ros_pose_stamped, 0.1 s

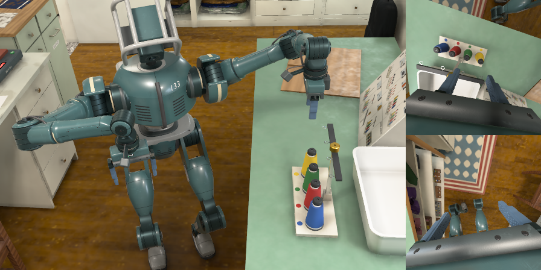R 392 -140 209, 0 0 -100, 0 -100 0, 110. L 426 425 346, 0 1 -100, -94 33 1, 60. Base. Camera 1421 -133 1168, -76 16 -63, 26 96 -7
right_pose: {position: {x: 0.3920, y: -0.1399, z: 0.2094}, orientation: {x: -1.000, y: 0.000, z: 0.000, w: 0.000}}
right_gripper: {position: 0.1100}
left_pose: {position: {x: 0.4257, y: 0.4251, z: 0.3462}, orientation: {x: -0.578, y: 0.816, z: 0.006, w: 0.002}}
left_gripper: {position: 0.0603}
base: {forward: 0.0000, left: 0.0000, turn_left: 0.000}

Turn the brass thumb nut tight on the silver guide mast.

right_pose: {position: {x: 0.3921, y: -0.1398, z: 0.2094}, orientation: {x: -1.000, y: 0.000, z: 0.000, w: 0.000}}
left_pose: {position: {x: 0.4244, y: 0.4247, z: 0.3470}, orientation: {x: -0.577, y: 0.817, z: 0.006, w: -0.001}}
base: {forward: -0.0001, left: 0.0000, turn_left: 0.000}
